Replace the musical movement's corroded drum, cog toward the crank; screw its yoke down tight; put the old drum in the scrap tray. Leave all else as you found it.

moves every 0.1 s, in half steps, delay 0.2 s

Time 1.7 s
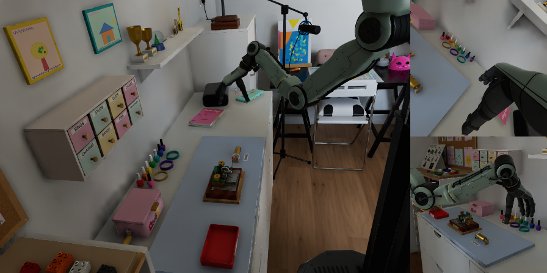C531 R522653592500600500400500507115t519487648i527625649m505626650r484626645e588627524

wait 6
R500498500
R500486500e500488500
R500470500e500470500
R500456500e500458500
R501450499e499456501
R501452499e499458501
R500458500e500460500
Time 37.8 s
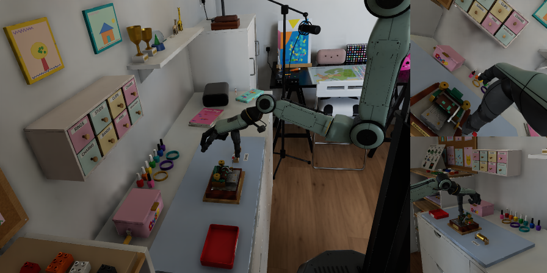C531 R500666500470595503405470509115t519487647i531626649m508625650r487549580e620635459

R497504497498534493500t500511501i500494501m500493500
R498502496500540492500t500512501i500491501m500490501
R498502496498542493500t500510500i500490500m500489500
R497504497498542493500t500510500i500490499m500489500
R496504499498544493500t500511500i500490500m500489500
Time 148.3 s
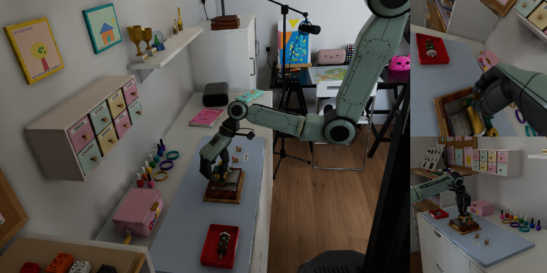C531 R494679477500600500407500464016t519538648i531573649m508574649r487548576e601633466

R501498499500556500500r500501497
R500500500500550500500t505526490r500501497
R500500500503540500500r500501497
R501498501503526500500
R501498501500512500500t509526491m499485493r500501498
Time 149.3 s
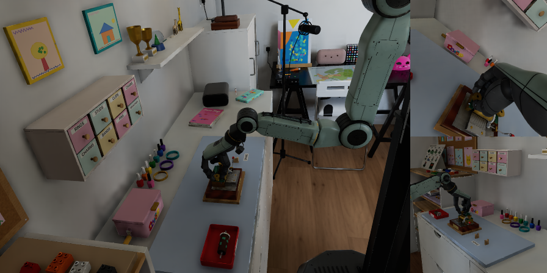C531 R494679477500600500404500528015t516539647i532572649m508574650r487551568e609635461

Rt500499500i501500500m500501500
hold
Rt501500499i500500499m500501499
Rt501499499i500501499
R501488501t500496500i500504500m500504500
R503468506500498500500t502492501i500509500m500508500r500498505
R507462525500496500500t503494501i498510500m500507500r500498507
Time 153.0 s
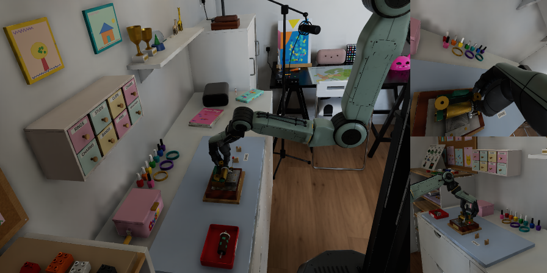C531 R499679498500600501441499581014t512540647i531571650m508574650r487549572e605634462

R501498501499502501500t515527490r500501498
hold
Rt516527490m499483492r499502499
R500498500t509515496i498492497m499491496r500501499
R500498500499502499500t501501500i500499500m500499500r500499500
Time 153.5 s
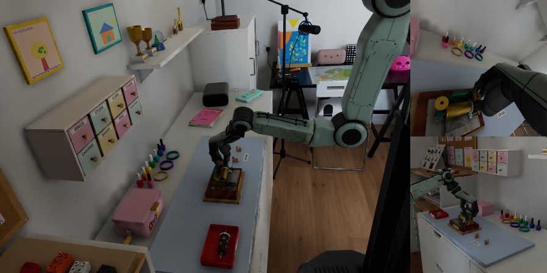C531 R499679498500600501441499581014t513540647i532571650m508573650r487551568e605634462

R500498500499500499500t500499500i500501500m500501500
Rr500499501
Rt500500499i499501500m500500499
R501498499i499501500m500501500
R501488499t500497500i500504500m500504500
R503468500t503492500i499510499m500508499r500499505
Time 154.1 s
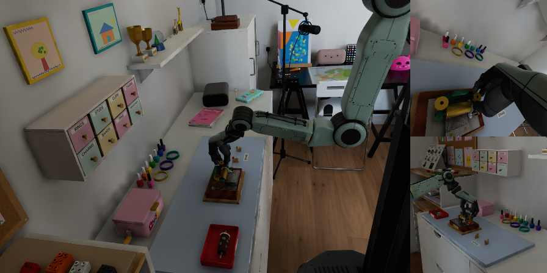C531 R499679499500600500441500581019t513537648i533573650m509576650r487550568e605634462

R511446494500494500500t505489501i499513499m500510499r500499506
R528430485500484500500t505490501i499511500m500509500r500498507
R543422477500476500500r500499506
R548418474500472500500i500501500r500500505
R544428478499474499500t501499500
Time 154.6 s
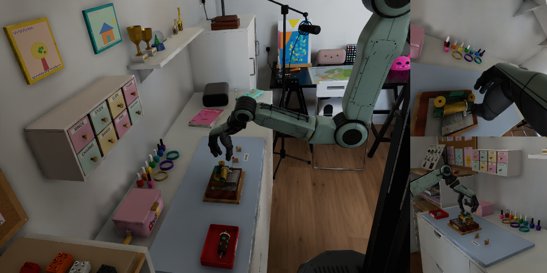C531 R502668497500600500436500577041t517527648i531587649m509586650r487549575e607634462

R532448483499480499500
R518468489500488497500
hold
R501498499
hold
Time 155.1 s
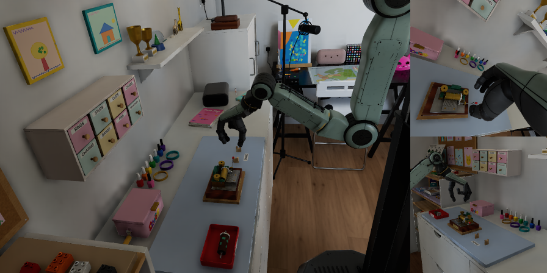C531 R512651492499600500422499563045t519524648i531588650m509588650r487549579e613635461

hold
hold
hold
hold
hold
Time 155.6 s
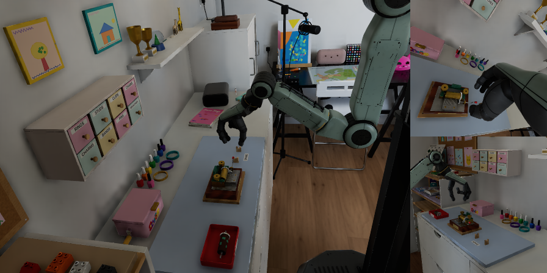C531 R513651491500600500422500562045t519524648i531588650m509588650r487549579e613635461

hold
hold
hold
hold
hold
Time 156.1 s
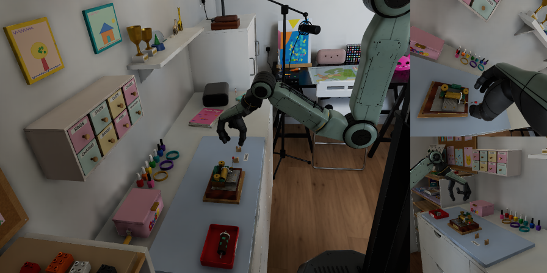C531 R513651491500600500422500562045t519524648i531588650m509588650r487549579e613635461

done
